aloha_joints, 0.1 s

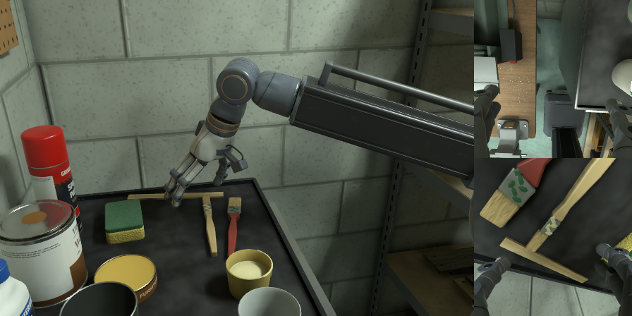R joints 23 105 269 -6 -83 -59, 739 -487 1003, 30 -24 -92, 79 60 11, 105, tips 0 -61 146, 12 61 147, -12 60 147. L joints 0 114 275 0 -114 90, 684 170 1094, 0 0 -100, 0 -100 0, 126, tips 0 75 145, 12 -74 147, -12 -74 147. Torso joints 542. Camera 798 223 1396, -18 -89 -42, -98 20 -1
[-0.001, 1.998, 0.275, -0.001, -1.997, 1.571, 1.00, 0.000, 0.075, 0.145, 0.012, -0.074, 0.147, -0.012, -0.074, 0.147, 0.399, 1.832, 0.269, -0.103, -1.446, -1.035, 0.83, 0.000, -0.061, 0.146, 0.012, 0.061, 0.147, -0.012, 0.060, 0.147, 0.542]

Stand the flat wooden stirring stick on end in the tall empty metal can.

[-0.001, 1.998, 0.275, -0.001, -1.997, 1.571, 1.00, 0.000, 0.075, 0.145, 0.012, -0.074, 0.147, -0.012, -0.074, 0.147, 0.399, 1.842, 0.268, -0.109, -1.460, -0.906, 0.71, 0.000, -0.055, 0.146, 0.012, 0.050, 0.147, -0.012, 0.049, 0.147, 0.542]
